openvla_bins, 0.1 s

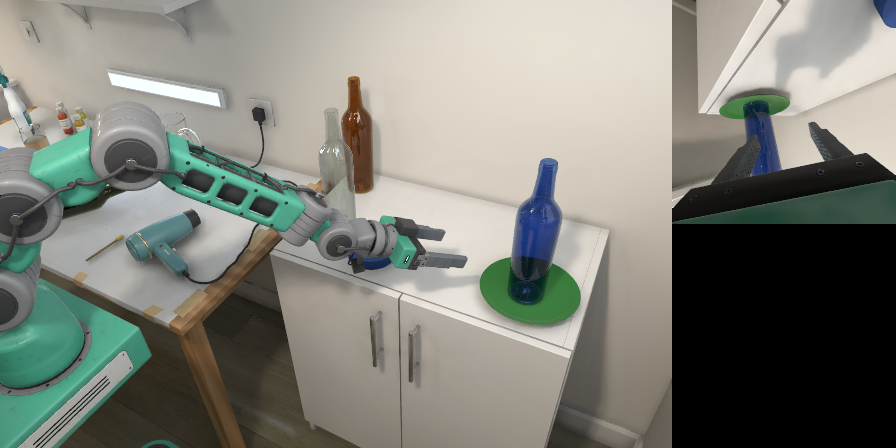R 226 48 1063, 89 11 45, -31 -56 77, 80. Camera 826, -9 -79 -61

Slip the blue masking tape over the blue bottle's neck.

112 127 140 125 122 129 115
